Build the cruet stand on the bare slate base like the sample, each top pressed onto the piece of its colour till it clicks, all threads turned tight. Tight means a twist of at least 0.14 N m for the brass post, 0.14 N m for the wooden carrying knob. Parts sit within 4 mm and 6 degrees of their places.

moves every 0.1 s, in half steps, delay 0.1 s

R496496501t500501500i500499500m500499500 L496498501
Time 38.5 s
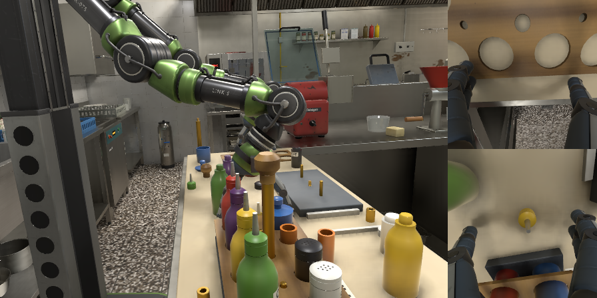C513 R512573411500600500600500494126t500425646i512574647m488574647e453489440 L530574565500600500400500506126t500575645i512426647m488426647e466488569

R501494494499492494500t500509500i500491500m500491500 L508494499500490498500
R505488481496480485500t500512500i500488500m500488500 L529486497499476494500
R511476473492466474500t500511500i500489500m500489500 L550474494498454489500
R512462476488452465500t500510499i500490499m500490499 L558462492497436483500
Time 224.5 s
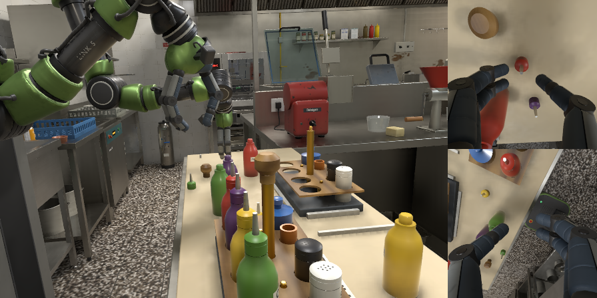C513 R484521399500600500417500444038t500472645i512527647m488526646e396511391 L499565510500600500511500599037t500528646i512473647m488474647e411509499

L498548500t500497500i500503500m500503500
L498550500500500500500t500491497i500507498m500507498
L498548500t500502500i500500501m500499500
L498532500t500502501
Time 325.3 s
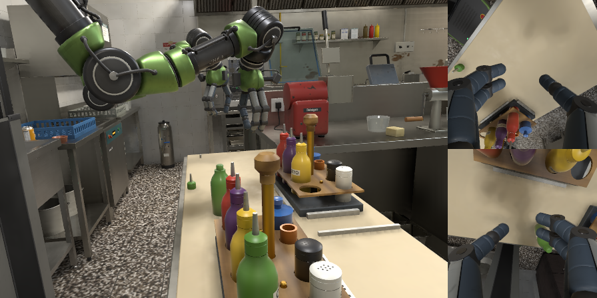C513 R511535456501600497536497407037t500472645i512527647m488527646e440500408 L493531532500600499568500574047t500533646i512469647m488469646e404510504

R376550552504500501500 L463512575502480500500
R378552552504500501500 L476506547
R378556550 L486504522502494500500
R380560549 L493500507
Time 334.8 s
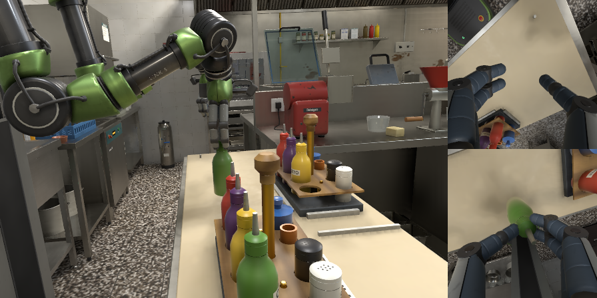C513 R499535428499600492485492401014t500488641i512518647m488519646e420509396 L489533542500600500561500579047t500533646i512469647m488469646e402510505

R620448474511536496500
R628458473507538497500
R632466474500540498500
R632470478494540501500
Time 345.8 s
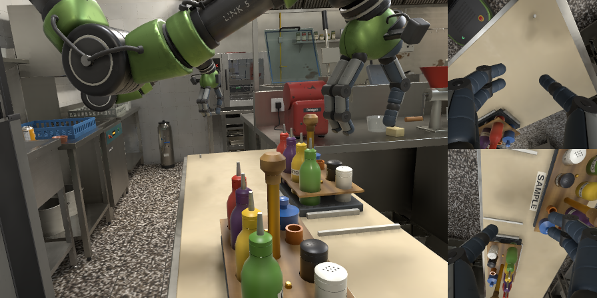C513 R550519365500600500406500467070t500457645i512543646m488543646e454493378 L489533541500600500561500579047t500533646i512469647m488469646e401510505

hold
hold
hold
hold
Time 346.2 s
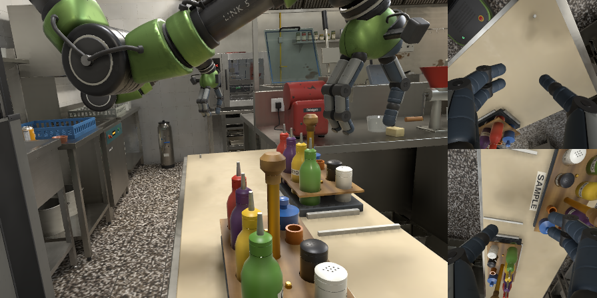C513 R550519365500600500406500467070t500457645i512543646m488543646e454493378 L489533541500600500561500579047t500533646i512469647m488469646e401510505

R496498501
hold
hold
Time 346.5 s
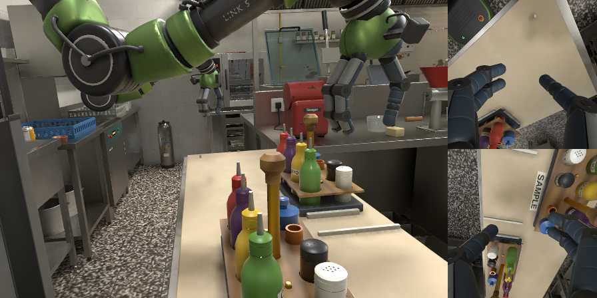C513 R549519365500600500406500467070t500457645i512543646m488543646e454493378 L489533541500600500561500579047t500533646i512469647m488469646e401510505

hold
hold
hold
hold
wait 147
done
